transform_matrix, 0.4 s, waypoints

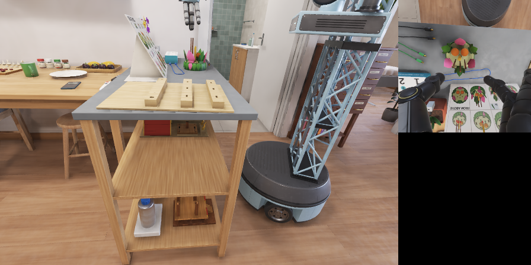R 715 37 1093, -8 -1 -100, -42 91 3, 89, tips 0 -57 175, 30 125 157, 0 55 178, -30 123 159. Base. Camera 262 1193 1072, 27 -83 -48, -94 -33 5
matrix: -0.904 -0.420 -0.080 0.715 -0.421 0.907 -0.007 0.037 0.075 0.027 -0.997 1.093; gripper: 0.089; thumb: 0.000 -0.057 0.175; index: 0.030 0.125 0.157; middle: 0.000 0.055 0.178; ring: -0.030 0.123 0.159
base: 0.000 0.000 0.000

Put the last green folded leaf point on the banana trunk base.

done
